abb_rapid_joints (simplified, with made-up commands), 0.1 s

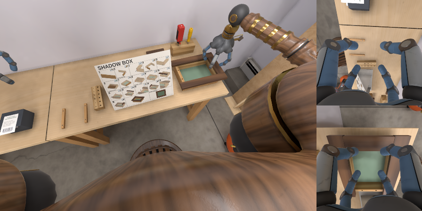R joints 81 79 -91 104 78 -92 -112, 592 -541 134, 0 -1 -100, -72 70 -1, 85, tips 0 -52 179, 53 0 179, 0 52 179, -52 0 179. L joints 80 96 -82 101 98 -97 -110, 596 560 324, 0 0 -100, 67 75 0, 86, tips 0 53 179, 53 0 178, 0 -53 179, -53 0 179. Torso joints 321. Base. Camera 94 -16 743, 41 -11 -91, -26 -97 0
T_ROB_R: MoveAbsJ [80.6,79.1,-91.0,104.5,78.5,-91.5,-112.0], v10, fine, tool0;
T_ROB_R: g_MoveTo 84.9;
T_ROB_R: Set_thumb [0.0,-52.5,179.0];
T_ROB_R: Set_index [52.5,0.3,178.9];
T_ROB_R: Set_middle [0.0,52.0,179.1];
T_ROB_R: Set_ring [-52.4,0.3,179.0];
T_ROB_L: MoveAbsJ [80.3,96.3,-81.7,100.8,97.7,-96.8,-110.3], v10, fine, tool0;
T_ROB_L: g_MoveTo 86.5;
T_ROB_L: Set_thumb [0.0,53.1,179.4];
T_ROB_L: Set_index [53.3,0.1,178.5];
T_ROB_L: Set_middle [0.4,-53.0,178.8];
T_ROB_L: Set_ring [-53.5,0.4,179.0];
Set_torso [321.4];
Set_base [0.0,0.0,0.0];

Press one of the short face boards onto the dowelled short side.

T_ROB_R: MoveAbsJ [80.4,79.3,-90.7,104.3,78.7,-91.8,-112.0], v40, fine, tool0;
T_ROB_R: Set_thumb [0.0,-52.7,179.2];
T_ROB_R: Set_index [52.9,0.3,179.2];
T_ROB_R: Set_middle [0.0,52.3,179.1];
T_ROB_R: Set_ring [-52.9,0.3,179.1];
T_ROB_L: MoveAbsJ [80.4,96.3,-81.6,101.0,97.8,-96.8,-110.3], v20, fine, tool0;
T_ROB_L: g_MoveTo 86.7;
T_ROB_L: Set_index [53.2,0.1,178.5];
T_ROB_L: Set_middle [0.5,-52.9,178.8];
T_ROB_L: Set_ring [-53.4,0.3,179.0];
Set_base [0.1,0.0,0.0];
